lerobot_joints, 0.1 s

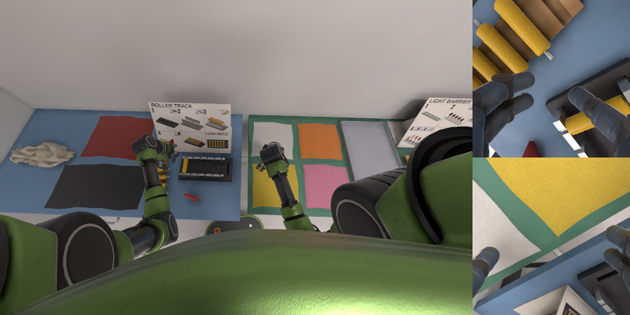R joints -7 -17 112 -28 -64 -123, 427 -212 927, 10 10 -99, -75 67 -1, 99, tips 0 -59 145, 12 58 147, -12 57 146. L joints 12 4 88 25 -81 113, 493 292 895, -13 17 -98, 59 -78 -21, 32, tips 0 25 146, 12 -24 147, -12 -24 147. Torso joints 781. Base. Head -9 66. Camera 92 -9 1764, 40 -6 -91, -15 -99 0
{"right_j1.pos": -7.1, "right_j2.pos": -16.8, "right_j3.pos": 112.1, "right_j4.pos": -27.8, "right_j5.pos": -63.9, "right_j6.pos": -122.9, "right_grip.pos": 79, "right_thumb_x.pos": 0.0, "right_thumb_y.pos": -58.9, "right_thumb_z.pos": 145.4, "right_index_x.pos": 11.5, "right_index_y.pos": 57.5, "right_index_z.pos": 146.6, "right_middle_x.pos": -11.5, "right_middle_y.pos": 57.5, "right_middle_z.pos": 146.4, "left_j1.pos": 12.4, "left_j2.pos": 4.0, "left_j3.pos": 88.5, "left_j4.pos": 25.2, "left_j5.pos": -80.7, "left_j6.pos": 113.4, "left_grip.pos": 25, "left_thumb_x.pos": 0.0, "left_thumb_y.pos": 25.1, "left_thumb_z.pos": 145.5, "left_index_x.pos": 11.5, "left_index_y.pos": -23.7, "left_index_z.pos": 146.8, "left_middle_x.pos": -11.5, "left_middle_y.pos": -23.8, "left_middle_z.pos": 146.8, "t1.pos": 781.4, "forward.pos": 0.0, "left.pos": 0.0, "turn_left.pos": 0.0, "pan.pos": -8.6, "tilt.pos": 65.8}

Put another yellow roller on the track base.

{"right_j1.pos": -7.2, "right_j2.pos": -16.8, "right_j3.pos": 112.1, "right_j4.pos": -27.8, "right_j5.pos": -63.9, "right_j6.pos": -122.9, "right_grip.pos": 79, "right_thumb_x.pos": 0.0, "right_thumb_y.pos": -59.1, "right_thumb_z.pos": 145.4, "right_index_x.pos": 11.5, "right_index_y.pos": 57.9, "right_index_z.pos": 146.6, "right_middle_x.pos": -11.5, "right_middle_y.pos": 57.8, "right_middle_z.pos": 146.4, "left_j1.pos": 15.2, "left_j2.pos": 3.7, "left_j3.pos": 87.8, "left_j4.pos": 24.4, "left_j5.pos": -74.8, "left_j6.pos": 121.3, "left_grip.pos": 25, "left_thumb_x.pos": 0.0, "left_thumb_y.pos": 24.5, "left_thumb_z.pos": 145.8, "left_index_x.pos": 11.5, "left_index_y.pos": -23.0, "left_index_z.pos": 146.7, "left_middle_x.pos": -11.5, "left_middle_y.pos": -23.1, "left_middle_z.pos": 146.8, "t1.pos": 781.4, "forward.pos": 0.0, "left.pos": 0.0, "turn_left.pos": 0.0, "pan.pos": -8.5, "tilt.pos": 65.8}
